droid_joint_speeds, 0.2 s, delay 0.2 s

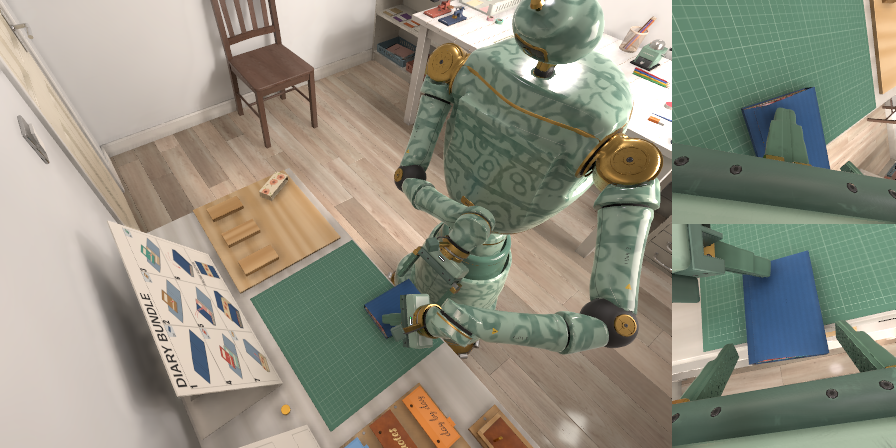R joints 43 -12 -67 94 35 -128 -68, 456 111 48, 64 0 -76, -2 -100 -1, 110. L joints 61 39 -60 88 102 -70 -152, 565 124 38, 20 -59 -78, -50 -75 45, 0. Torso joints 292. Base. Camera 879 345 870, -36 -50 -79, -81 58 0

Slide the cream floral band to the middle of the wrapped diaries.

[0.02, 0.07, -0.12, -0.11, -0.07, 0.22, 0.02, 0.00, 0.00, 0.01, 0.00, 0.00, 0.00, 0.00, 0.00, 1.00, 0.000, 0.000, 0.000, 0.00]
